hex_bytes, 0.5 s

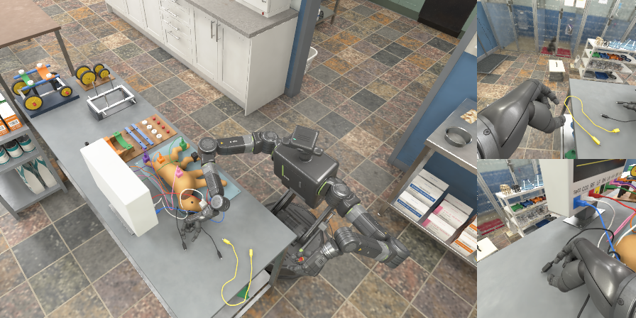R -166 1399 700, -20 73 -65, -96 0 29, 15, tips 15 26 124, 15 68 125, 7 44 74, -10 40 66, -21 40 59. L 259 1194 506, -60 74 30, 45 1 89, 15, tips 15 -26 124, 15 -68 126, 6 -43 74, -10 -40 66, -21 -39 59. Base. Camera 1446, 3 76 65, 100 -5 0

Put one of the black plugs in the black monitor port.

86B5A06E7A068335DDF438088627ED80E79B7EC8008007F380180E7F48008008007FF8047FD800800800D7C800800800800800800800800800800800800800800800800800800
